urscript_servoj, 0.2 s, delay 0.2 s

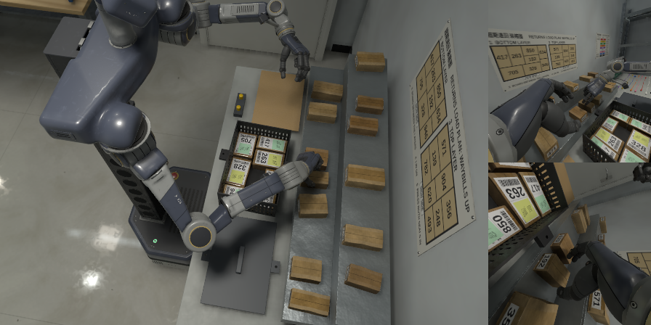R joints 31 51 -75 77 68 -49 -72, 581 -27 143, 52 3 -85, -6 100 1, 65, tips 15 7 124, 24 87 125, 6 87 125, -10 40 66, -21 39 60. L joints 85 57 -77 93 121 -66 -30, 455 240 312, 0 -71 -71, -80 42 -42, 48, tips 15 -16 124, 24 -79 126, 6 -78 126, -10 -41 66, -22 -39 59. Torso joints 653. Base. Camera 448 -649 1312, -8 47 -88, 98 18 0
servoj([0.5491, 0.8874, -1.3099, 1.3353, 1.1871, -0.8497, -1.2606]) # right
rq_move(82) # right
set_thumb([0.015, 0.007, 0.124]) # right
set_index([0.024, 0.087, 0.125]) # right
set_middle([0.006, 0.087, 0.125]) # right
set_ring([-0.010, 0.040, 0.066]) # right
set_little([-0.021, 0.039, 0.060]) # right
servoj([1.4881, 0.9971, -1.3432, 1.6261, 2.1035, -1.1537, -0.5260]) # left
rq_move(128) # left
set_thumb([0.015, -0.016, 0.124]) # left
set_index([0.024, -0.079, 0.126]) # left
set_middle([0.006, -0.078, 0.126]) # left
set_ring([-0.010, -0.041, 0.066]) # left
set_little([-0.022, -0.039, 0.059]) # left
set_torso([0.653])
set_base([0.000, 0.000, 0.0000])

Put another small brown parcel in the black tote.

servoj([0.5145, 0.8512, -1.3032, 1.2392, 1.2115, -0.7937, -1.3508]) # right
set_thumb([0.015, 0.006, 0.124]) # right
set_little([-0.021, 0.039, 0.059]) # right
set_thumb([0.015, -0.015, 0.124]) # left
set_index([0.024, -0.078, 0.125]) # left
set_ring([-0.010, -0.041, 0.065]) # left
set_little([-0.021, -0.039, 0.059]) # left
set_base([0.000, 0.000, 0.0003])
